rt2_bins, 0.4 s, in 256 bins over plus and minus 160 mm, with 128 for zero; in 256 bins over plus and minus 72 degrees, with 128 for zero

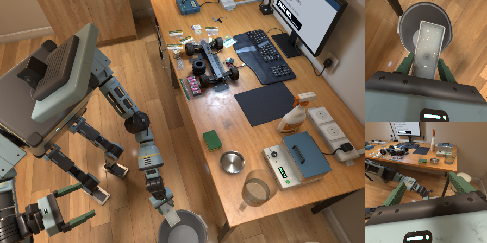R 473 -216 1021, 43 86 -29, 90 -39 20, 110. L 601 -18 462, 33 -17 -93, -44 -90 1, 60. Camera 874 -236 1797, -30 46 -84, 86 50 -3

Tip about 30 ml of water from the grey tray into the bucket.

0 128 128 128 128 128 128 0 128 128 129 129 129 128 127
